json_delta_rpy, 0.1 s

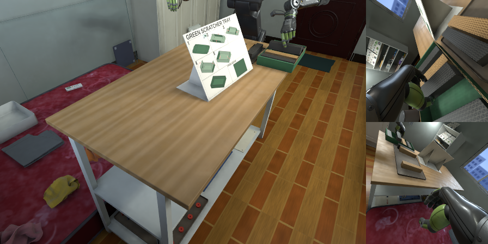R 377 -398 927, 10 13 -99, 69 70 16, 36, tips 15 21 124, 21 72 125, 4 72 125, -12 73 122, -27 74 109. L 477 428 857, 6 31 -95, -100 4 -5, 20, tips 15 -22 124, 15 -71 125, 7 -45 63, -10 -42 56, -22 -42 51. Base. Camera 1966 592 1384, -67 -39 -63, -50 87 0

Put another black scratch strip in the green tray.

{"right": {"grip": 0.38}, "left": {"position": {"x": 0.5, "y": 0.9, "z": -8.5}, "grip": 0.05}}
